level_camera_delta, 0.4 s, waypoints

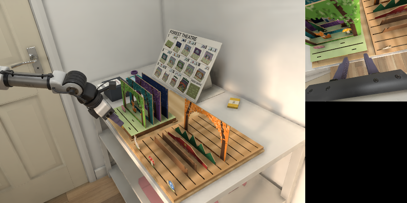R -180 495 733, 44 86 25, 51 0 -86, 43. Base. Camera 591, -5 50 86, 100 9 0

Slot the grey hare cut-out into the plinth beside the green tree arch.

R549523408 B500500500
